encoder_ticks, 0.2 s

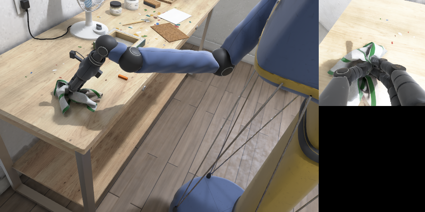R joints 19 -2 -49 91 36 -78 91, 777 186 904, 53 11 -84, 21 -98 1, 0, tips 0 -12 177, 15 6 179, -15 6 179. Torso joints 930. Camera 192 822 1603, 23 -70 -68, -90 -42 12
2268,2020,1496,3088,2455,1163,3082,0,0,-12,177,15,6,179,-15,6,179,930

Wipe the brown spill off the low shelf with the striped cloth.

2268,2022,1494,3090,2456,1161,3082,19,0,-31,177,15,29,179,-15,28,179,930
